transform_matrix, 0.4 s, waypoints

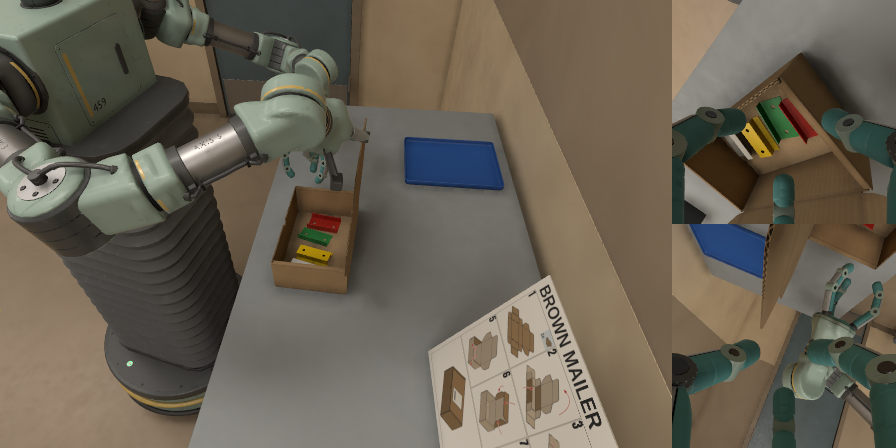R 584 -9 381, -2 79 -61, -100 0 3, 40, tips 0 -29 146, 24 14 147, -24 14 146. L 459 150 139, 0 -34 -94, -1 94 -34, 63, tips 0 40 147, 34 -20 147, -34 -20 147. Base. Camera 780 -614 802, -22 66 -72, 95 31 0
right matrix: -0.026 -0.999 -0.022 0.584 -0.608 -0.001 0.794 -0.009 -0.793 0.034 -0.608 0.381; gripper: 0.040; thumb: 0.000 -0.029 0.146; index: 0.024 0.014 0.147; middle: -0.024 0.014 0.146
left matrix: -1.000 -0.006 -0.003 0.459 -0.004 0.942 -0.335 0.150 0.005 -0.335 -0.942 0.139; gripper: 0.063; thumb: 0.000 0.040 0.147; index: 0.034 -0.020 0.147; middle: -0.034 -0.020 0.147
base: 0.000 0.000 0.000

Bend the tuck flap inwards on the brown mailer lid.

right matrix: -0.027 -0.999 -0.021 0.584 -0.608 0.000 0.794 -0.009 -0.793 0.034 -0.608 0.381; index: 0.024 0.015 0.146; middle: -0.024 0.014 0.147
left matrix: -1.000 -0.005 -0.003 0.459 -0.004 0.942 -0.337 0.150 0.004 -0.337 -0.942 0.139
base: 0.029 -0.051 0.138
